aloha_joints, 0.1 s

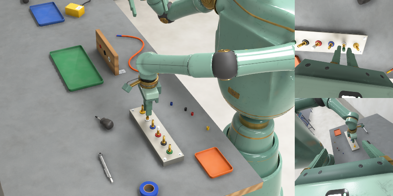R joints 9 49 49 128 -103 128 -72, 303 -328 343, 32 82 -48, 94 -35 2, 110. L joints 99 -18 -116 60 -97 81 -150, 453 -130 73, 0 0 -100, -35 -94 0, 19. Torso joints 352. Camera 1263 975 1238, -46 -63 -63, -81 58 1
[1.720, -0.307, -2.027, 1.040, -1.686, 1.409, -2.615, 0.17, 0.164, 0.858, 0.854, 2.227, -1.796, 2.241, -1.262, 1.00, 0.352]

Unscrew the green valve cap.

[1.718, -0.309, -2.027, 1.034, -1.685, 1.410, -2.619, 0.07, 0.164, 0.858, 0.853, 2.227, -1.796, 2.240, -1.263, 1.00, 0.352]
